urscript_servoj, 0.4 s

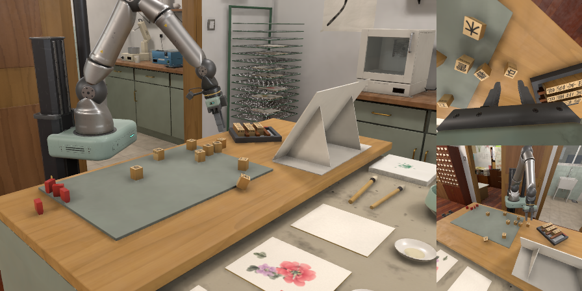R joints -17 23 -12 117 11 25 -9, 539 59 86, 27 3 -96, -9 100 1, 37. Torso joints 511. Base. Camera 835 -1341 468, -21 93 -30, 98 22 1
servoj([-0.2976, 0.3935, -0.2133, 2.0459, 0.1991, 0.4413, -0.1495])
rq_move(169)
set_torso([0.511])
set_base([0.000, 0.000, 0.0000])

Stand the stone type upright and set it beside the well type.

servoj([-0.4278, 0.4982, -0.3675, 1.8768, 0.2203, 0.7535, 0.2923])
set_base([0.000, 0.000, 0.0002])
